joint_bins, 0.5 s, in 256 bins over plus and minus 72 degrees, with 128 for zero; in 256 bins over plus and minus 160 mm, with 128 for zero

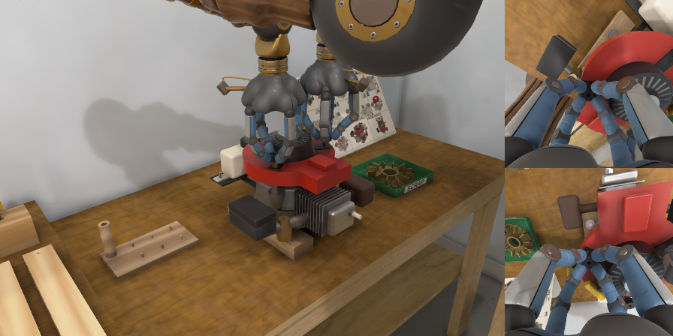R joints 38 89 -99 117 84 -82 32, 583 -94 982, 0 0 -100, 69 73 0, 19, tips 0 -19 177, 20 0 177, 0 20 178, -19 0 177. L joints 32 103 -110 120 92 -67 -93, 556 69 982, 0 0 -100, 100 3 0, 19, tips 0 19 178, 19 1 178, 0 -20 178, -19 0 178. Torso joints 365. Base. Camera -173 508 1373, 79 -41 -45, -48 -88 -4

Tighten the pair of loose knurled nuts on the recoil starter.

128 125 131 128 127 123 197 5 128 128 128 128 128 128 128 128 128 128 128 128 129 127 129 128 128 126 58 5 128 128 128 128 128 128 128 128 128 128 128 128 126 128 128 128
